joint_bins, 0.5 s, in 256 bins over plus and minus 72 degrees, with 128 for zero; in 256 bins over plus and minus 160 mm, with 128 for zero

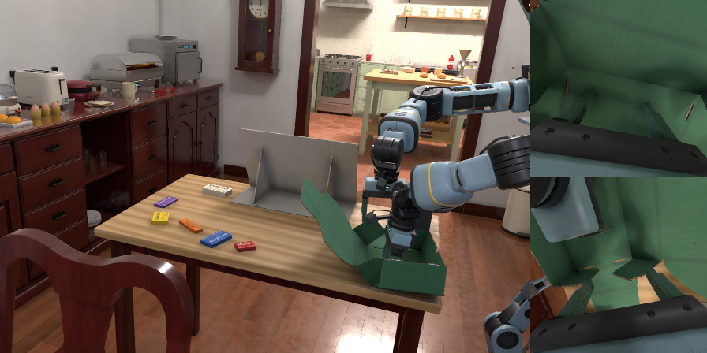R joints 101 15 -104 76 88 -73 -21, 519 -65 96, -4 1 -100, 99 -12 -5, 91. L joints 100 13 -119 76 78 -55 66, 522 69 16, 13 -1 -99, -10 -99 0, 85. Torso joints 460. Base. Camera 846 1183 619, 1 -95 -32, -100 -3 5

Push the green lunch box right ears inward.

128 130 127 136 135 126 131 209 128 128 128 128 128 128 128 197 127 128 128 128
